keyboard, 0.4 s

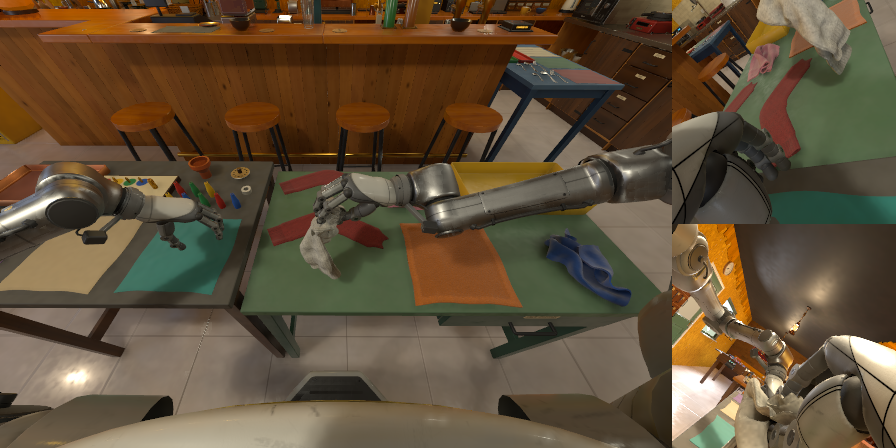R -20 354 312, -74 66 -8, -66 -75 -7, 6, tips 17 43 133, 25 63 135, 6 66 135, -11 61 131. L -342 458 331, 0 100 0, -87 0 -50, 69, tips 12 -8 134, 25 -94 135, 7 -93 135, -11 -94 131. Base. Head 0 50. Camera 1398, 0 77 64, 100 0 0

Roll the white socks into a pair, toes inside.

R> a36 r14 w1 l4 x6
